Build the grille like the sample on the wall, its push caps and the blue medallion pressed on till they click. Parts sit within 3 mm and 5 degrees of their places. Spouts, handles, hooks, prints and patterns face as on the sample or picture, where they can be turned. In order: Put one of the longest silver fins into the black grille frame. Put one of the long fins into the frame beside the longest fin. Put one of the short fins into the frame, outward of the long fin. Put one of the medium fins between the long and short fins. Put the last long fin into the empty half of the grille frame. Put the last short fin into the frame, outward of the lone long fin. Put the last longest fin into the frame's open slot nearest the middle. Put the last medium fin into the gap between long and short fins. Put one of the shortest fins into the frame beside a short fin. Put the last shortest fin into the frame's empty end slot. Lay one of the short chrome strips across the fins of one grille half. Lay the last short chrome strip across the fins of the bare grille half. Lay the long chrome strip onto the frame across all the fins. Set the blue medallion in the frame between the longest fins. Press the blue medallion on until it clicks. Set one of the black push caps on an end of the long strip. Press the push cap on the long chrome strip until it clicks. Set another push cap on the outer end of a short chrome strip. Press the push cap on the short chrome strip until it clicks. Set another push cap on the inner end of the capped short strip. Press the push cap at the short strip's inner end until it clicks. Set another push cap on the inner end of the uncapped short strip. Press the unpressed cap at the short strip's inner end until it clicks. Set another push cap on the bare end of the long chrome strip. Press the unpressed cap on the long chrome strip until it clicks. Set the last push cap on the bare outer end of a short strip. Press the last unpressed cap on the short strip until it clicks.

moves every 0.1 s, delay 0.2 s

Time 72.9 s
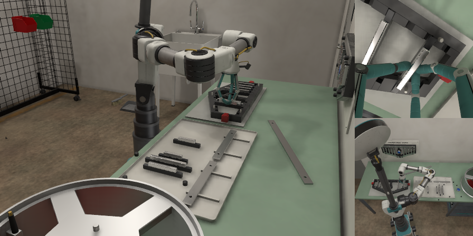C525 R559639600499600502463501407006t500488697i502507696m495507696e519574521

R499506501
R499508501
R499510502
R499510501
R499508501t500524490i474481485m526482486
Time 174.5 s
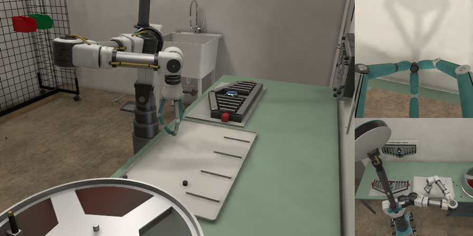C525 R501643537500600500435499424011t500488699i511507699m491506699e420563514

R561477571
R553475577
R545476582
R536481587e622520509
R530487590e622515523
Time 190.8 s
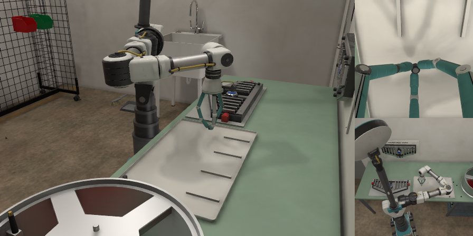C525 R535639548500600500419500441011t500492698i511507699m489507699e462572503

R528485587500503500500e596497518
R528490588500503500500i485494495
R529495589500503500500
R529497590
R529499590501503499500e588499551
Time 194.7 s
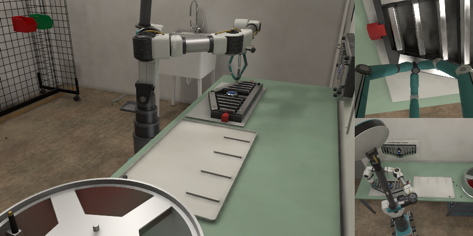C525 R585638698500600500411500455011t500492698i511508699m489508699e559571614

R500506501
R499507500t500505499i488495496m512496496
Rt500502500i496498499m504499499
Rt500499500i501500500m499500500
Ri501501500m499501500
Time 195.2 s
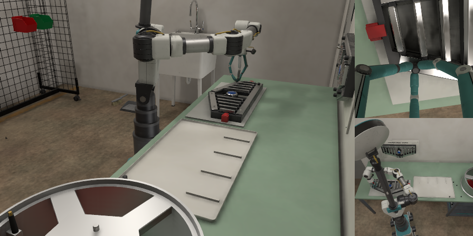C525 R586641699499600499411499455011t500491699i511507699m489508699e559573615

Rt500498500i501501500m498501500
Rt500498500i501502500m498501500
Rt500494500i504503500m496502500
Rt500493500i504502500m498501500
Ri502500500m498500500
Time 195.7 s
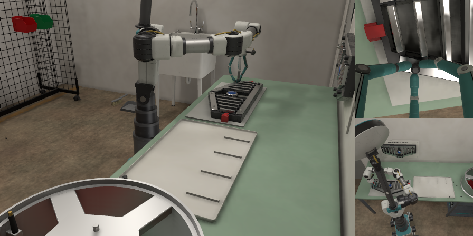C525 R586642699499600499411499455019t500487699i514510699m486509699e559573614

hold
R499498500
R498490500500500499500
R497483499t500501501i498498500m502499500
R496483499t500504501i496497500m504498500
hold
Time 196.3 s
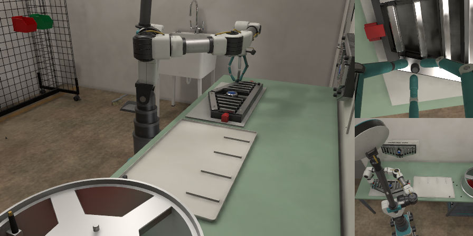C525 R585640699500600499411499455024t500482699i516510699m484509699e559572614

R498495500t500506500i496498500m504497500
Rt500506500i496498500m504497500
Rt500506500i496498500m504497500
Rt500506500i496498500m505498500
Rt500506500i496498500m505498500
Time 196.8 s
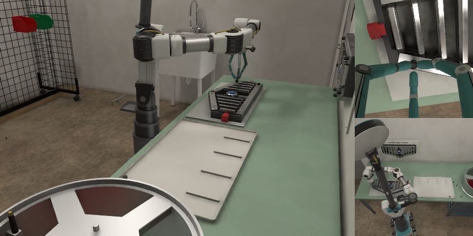C525 R585637698500600499411500455008t500491700i510506699m490505700e559570614

Rt500505500i496498500m505498500
Ri496497500m504497500
R499500501i496497500m504497500
R499505501t500506498i495496498m506496498
R499511501t500507497i494496497m507496497
R499516501t500506497i495497497m506496497
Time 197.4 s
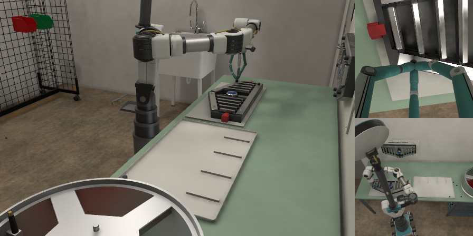C525 R585637698500600499411500455000t500495701i506503700m495503701e559571614

R499518500t500508497i494496497m507495496
R499518500500500500500t500511497i490494496m510493496
hold
hold
hold
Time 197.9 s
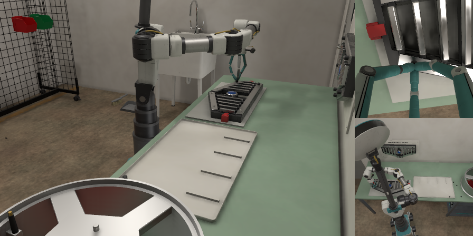C525 R585639698501600501411501455000t500496699i506504699m495504699e559572613

R499505500
R499494500
R498484499
R495475494499501500500t500510497
R484470477500503500500t500503498i496496498m505496497
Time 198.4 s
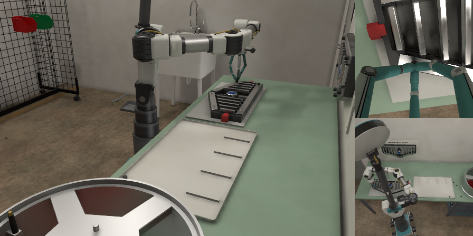C525 R585638698500600500411500455000t500497700i505504699m495504700e559571614

R473474457500505500500t500492499i505501499m496501499
R463482437500506500500t500485499i510505500m489505499
R457489425500507500500i510506500m489506500
R453494419500507500500
R452498417500508501500
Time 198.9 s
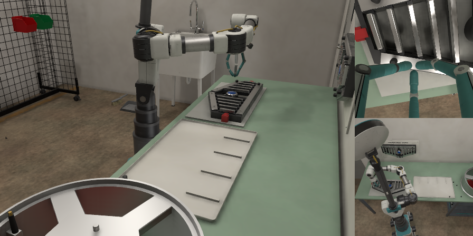C525 R576630683501600500408501460019t500484699i513508699m487508699e560567595

R451500416499508501500t500499500m499500500
R451500417499508502500
R451499417499508501500
R452499418499508501500
R452499418499508501500e452502418
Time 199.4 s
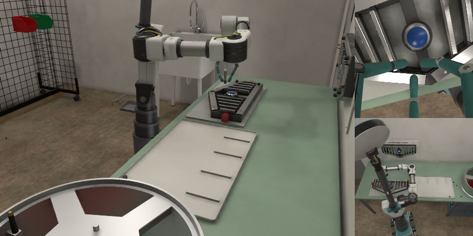C525 R559629650501600501405501470025t500481699i516509699m484509699e552569562

R452500418499508501500e443502418
R455500417499508501500
R459499415499508501500
R470499412499508501500
R479499410499507501500
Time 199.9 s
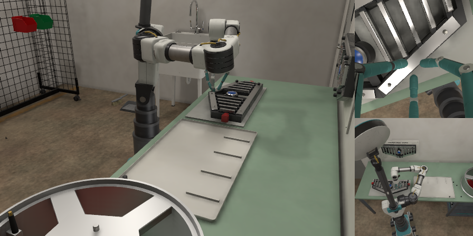C525 R542629618501600501402502480025t500481699i516509699m484509699e531570530

R484499408499507501500
R484499408499508501500
R478499409499508501500
R470499411499508500500
R460499415499508500500
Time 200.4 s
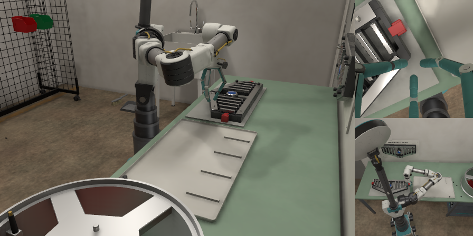C525 R536629586500600501401501489025t500481699i516509699m484509699e499572510

R452499419499508500500
R443498425499508500500e372495513
R436498431499508500500e375498526
R429498438499508500500e378501538
R425499443499508500500e384504549
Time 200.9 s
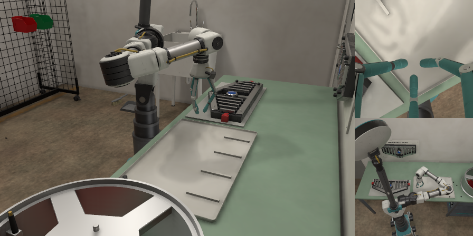C525 R518629550501600501400500501025t500481699i516509699m484509699e442571506

R427499441499508500500
R432500437499508501500e411492557
R439499429499508501500
R445499423499508501500
R449498419499508500500
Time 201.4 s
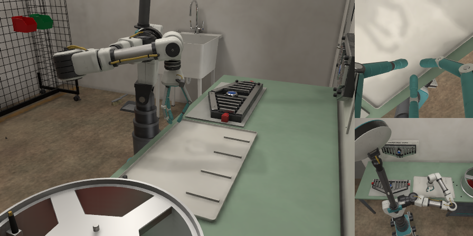C525 R494629529501600501401501510025t500481699i516509699m484509699e408571521

R451499418499508500500e478499522
R451499418499508500500e487501514
R452501419499507501500e494502506
R453506420499507501500e500501500
R455514423499507501500e504503495
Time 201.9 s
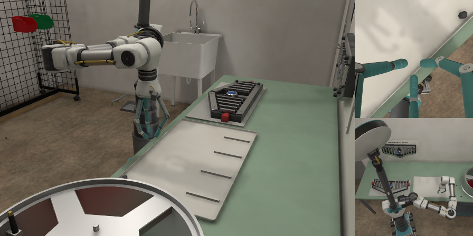C525 R473629494501600501402501522025t500481699i516509699m484509699e393569534

R462527436499507500500e506507493
R472536452499506500500e506511493
R483538471499505500500e505512494
R492532486e504511496
R497520495e503508497
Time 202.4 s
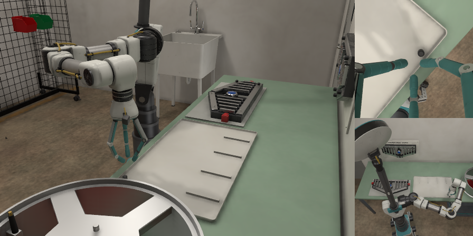C525 R460638471501600501404500529025t500481699i516509699m484509699e394570533

hold
hold
hold
hold
hold
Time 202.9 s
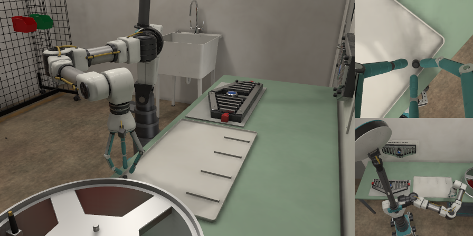C525 R458645468501600500405500531025t500481699i516509699m484509699e394572532

hold
R501499502
R502499502
hold
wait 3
R500503501499505500500
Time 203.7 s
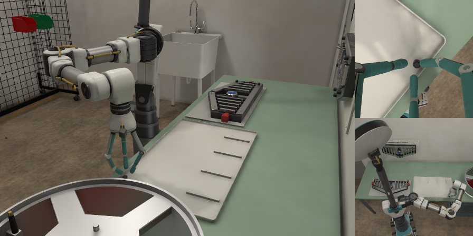C525 R459645469501600500405501531025t500481699i516509699m484509699e394572532

R499509501500509501500
R499514501500509501500
R499516501500506500500
R500514501
R500511501t500502500i498499500m502499500
R500506501t500508500i493496500m507496500
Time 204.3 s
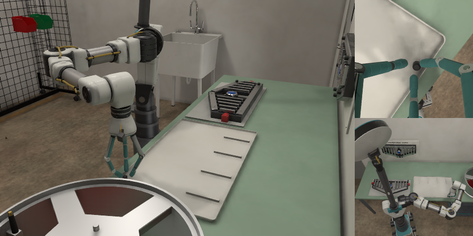C525 R459649469500600500408500539025t500481699i516509699m484509699e394573532

Rt500501499i498499499m503499499
Rt500506498i493495497m508495497
Rt500507497i488494495m512494495
Rt500509497i487493495m513493495
hold
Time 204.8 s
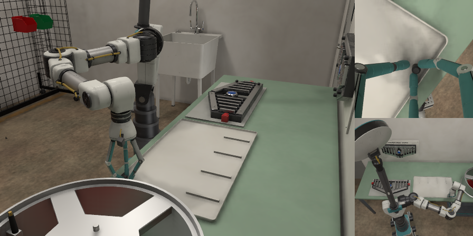C525 R458652469500600500408500540014t500487698i513506698m488506698e394574532

Rt500504499i488495496
R500497501m513495496
R500489501m513496496e503502497
R503479504e503498497
R517474517i487496496e504497496
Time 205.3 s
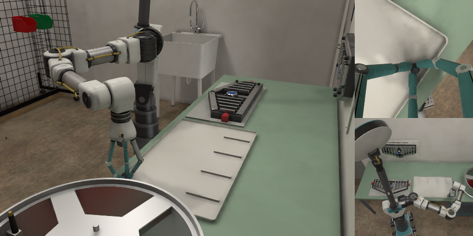C525 R458651469500600500408500540011t500490697i512505698m488504698e394574532

R533475533e506495494
R543482555e503497497
R545490571e500499500
R542495582e499500501
R540497587e501501499
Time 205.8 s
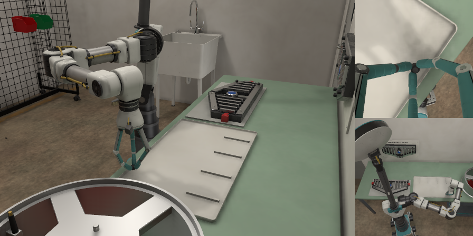C525 R468644479500600500408500540011t500490697i512505698m488504698e394572532

R540498589e506501494
R540499589501500500500e512501488
R541499589e520501480
R543499586m513497496e532501471
R554499577e552501457
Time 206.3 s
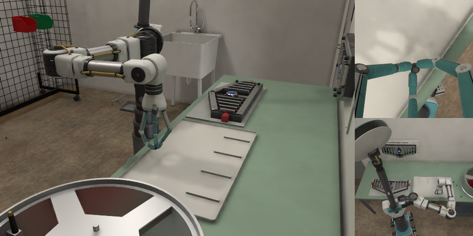C525 R483643511500600499408501540011t500490697i512505698m488504698e397572530

R565499566e576501446
R574496559e596500443
R576492558i486497496e607501448
R571486562
R566480568m513496495
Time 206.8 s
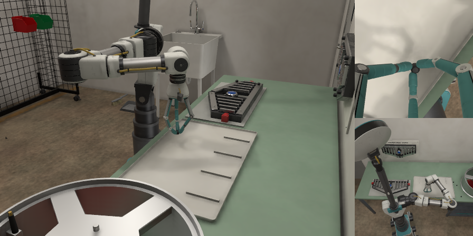C525 R506643539500600499408500540011t500490697i512505698m489505698e426572511

R558475574i486496495
R551474580
R542478585e618495506
R534484590e615494516
R524491593e612492528
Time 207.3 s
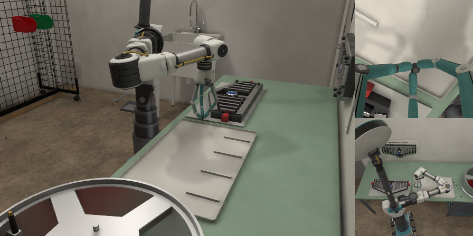C525 R528636562500600499408500540011t500490697i512505698m488505698e463572503

R515495596m514497495e608492538
R505498597t500503499e603492548
R496499597
R493499597
R496499597
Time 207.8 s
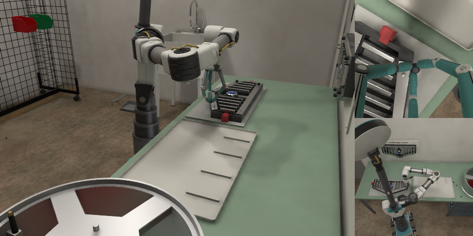C525 R538633600500600499408500540011t500490697i512505698m489505698e517568520

R508499595
R521499592e563494584
R531500590
R536501587
R535505579
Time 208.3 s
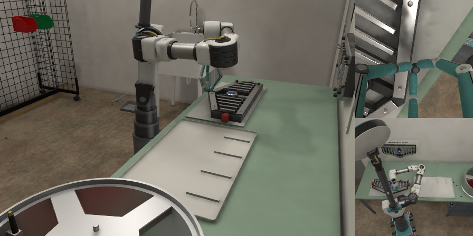C525 R540632636500600499408500540011t500490697i512505698m489505698e547566553

R531508568
R522513549m514498495
R514515531
R507512516
Rm514497495
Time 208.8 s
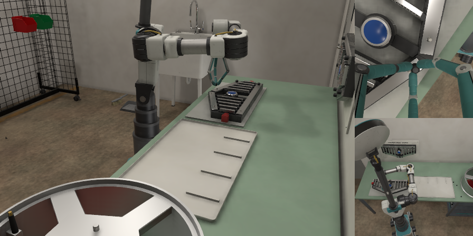C525 R552635663499600499408500540011t500490697i512505698m489505698e557567576

hold
hold
hold
hold
Ri485496494
R498500501
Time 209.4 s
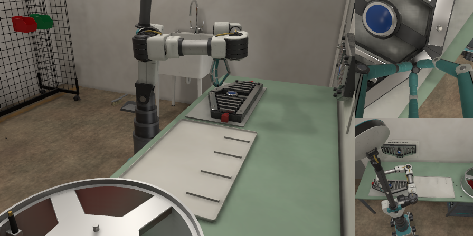C525 R554638666500600500408500540011t500490697i512505698m489505698e557568578

hold
Ri486496495
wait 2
R499501501501500502500
R499503501502500504500
R499505501i485497495
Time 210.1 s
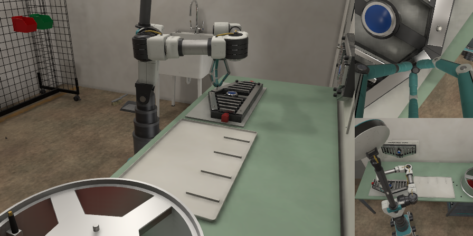C525 R553638666500600500408500540011t500490697i512505698m488505698e557568578

R499506501501500503500
R499506501
R499507501t500502500i489497497m511497497
Rt500501500i496499499m504499499
R499503501t500499500i501500500m499500500
